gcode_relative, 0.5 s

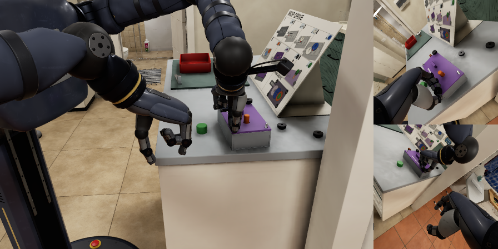R 452 -107 1006, 0 0 -100, 69 72 0, 27, tips 15 17 124, 15 75 125, 6 43 74, -10 41 66, -21 39 59. L 519 141 950, 0 0 -100, 27 -96 0, 15, tips 15 -32 124, 24 -62 125, 6 -62 125, -10 -43 56, -22 -41 51. Base. Camera 655 -511 1286, -34 83 -45, 93 35 -4

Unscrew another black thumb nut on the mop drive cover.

T1 G91 G1 X0.0 Y0.0 Z0.0 A0.0 B0.0 C0.0 S26.6
T2 G91 G1 X0.3 Y0.3 Z0.4 A0.1 B0.0 C-15.7 S25.7
T2 M100 (thumb) -2.9 19.4 4.3
T2 M100 (index) 1.7 -14.3 2.2
T2 M100 (middle) 0.0 -12.7 2.2
T2 M100 (ring) 0.4 0.6 1.4
T2 M100 (little) -0.2 0.0 1.0
